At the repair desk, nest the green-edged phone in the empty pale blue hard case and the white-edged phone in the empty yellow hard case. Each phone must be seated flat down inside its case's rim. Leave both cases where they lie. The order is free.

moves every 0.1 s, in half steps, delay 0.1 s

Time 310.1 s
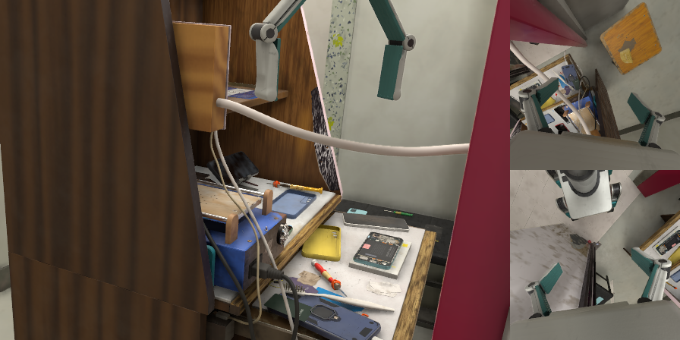C516 R685515503500600500412500452144e752401518 L522515380500600500412500452144e575464444

hold
Le505482503
L500500500e509456502
Le515430501
Le517416495
Le518414488
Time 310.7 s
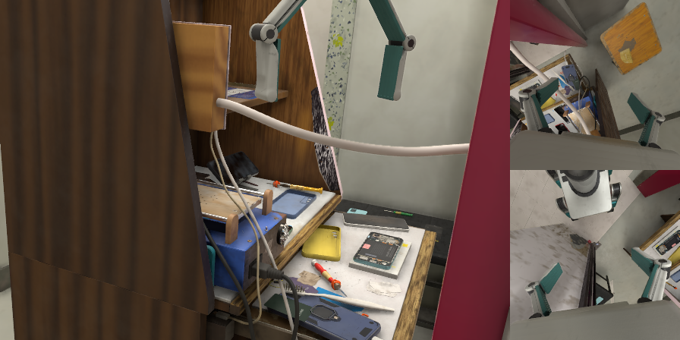C516 R685515503500600500412500452144e752401518 L522515380500600500412500452144e577454443

Le519416482
Le520416476
Le523416469
Le523418463
Le522424457
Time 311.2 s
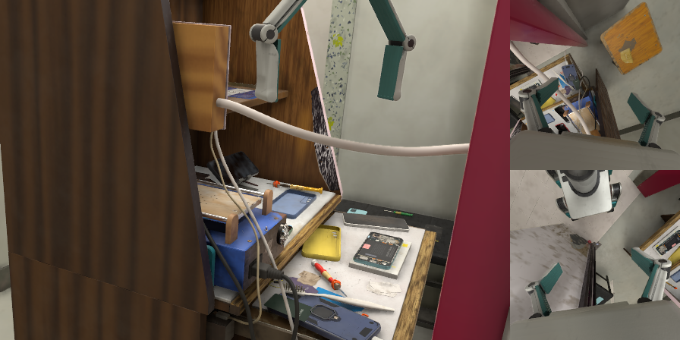C516 R685515503500600500412500452144e752401518 L522515380500600500412500452144e581436438

Le524428453
Le522432447
Le524436443
Le523442437
Le522448435
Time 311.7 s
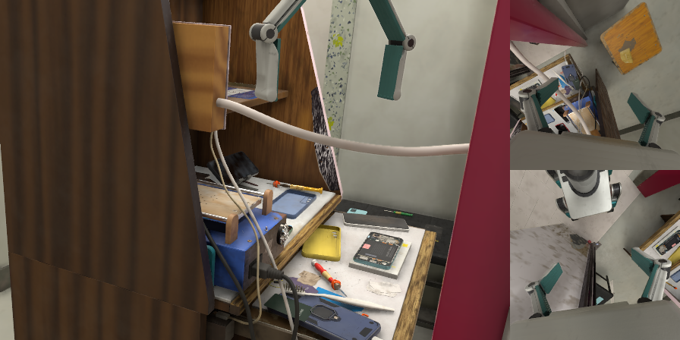C516 R685515503500600500412500452144e752401518 L522515380500600500412500452144e586421426

Le521454431
Le521458429
L500500500e521464427
L500494502500500500460e520470433
L497476507500500500460e519476460
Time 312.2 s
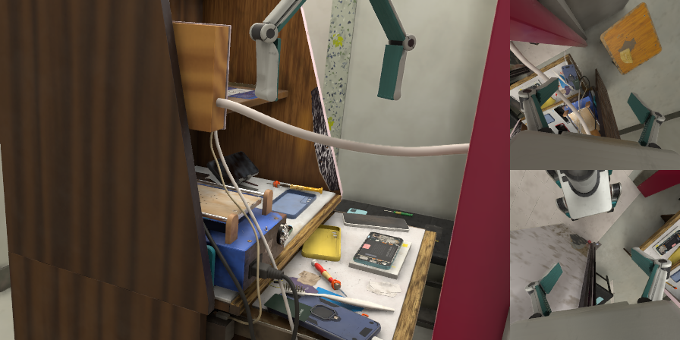C516 R685515503500600500412500452144e752401518 L522515380500600500412500452144e591412411

L497454519500500500460e521478492
L504440544500500500460e527474525
L516438572500500500465e538470548
L531458598e545468565
L542478614e549472574
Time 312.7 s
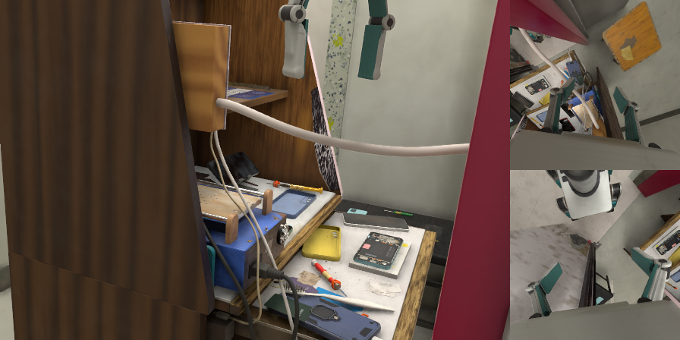C516 R685515503500600500412500452144e752401518 L523504391499600500412500452084e598406415

L550496623e552476580
L552500624e552480580
L552502624e553486577
L552508624500498498500e549492576
L547528619502492498500
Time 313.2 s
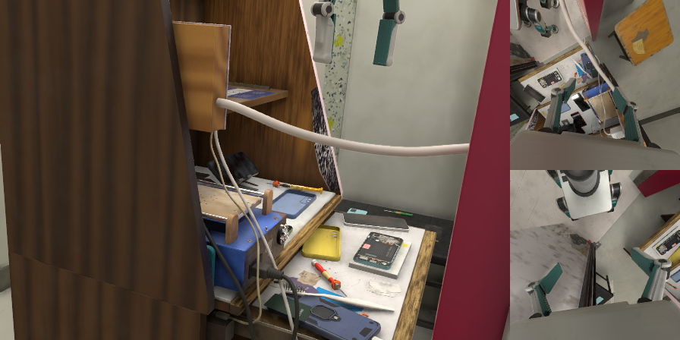C516 R685515503500600500412500452144e752401518 L534504417500600499412499452084e609402433

L540552613502484498500
L531576600502476500500e510532575
L524594593502470500500e499540567
L522602585500466500500e488542555
L520604584502466500500e485546550
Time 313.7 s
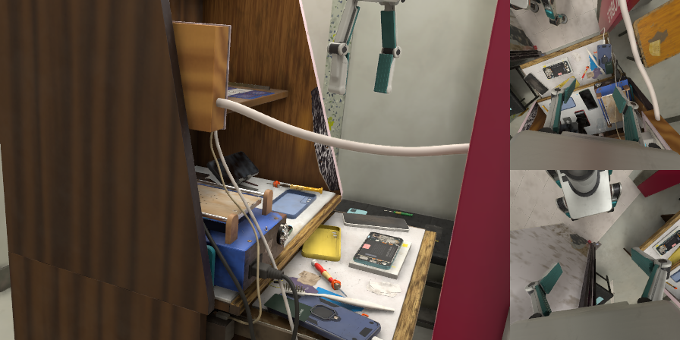C516 R685515503500600500412500452144e752401518 L541520440500600499422500437084e612409449

L520606582502466500500e485550552
L520606582502468502500e486556554
L519606580500466502500e486560554
L519606580500466502500e488564553
L519606578500466500500e485570552
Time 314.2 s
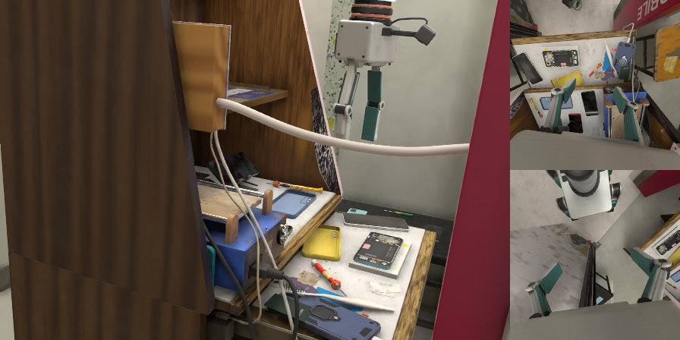C516 R685515503500600500412500452144e752401518 L546543457500600499441499419084e609422461

L519608580502468500500e493580558
L519608578502468500500e511598577
L519610578502468502500e530620592
L519608578500466502500e549636597
L519610578502466502500e555650587
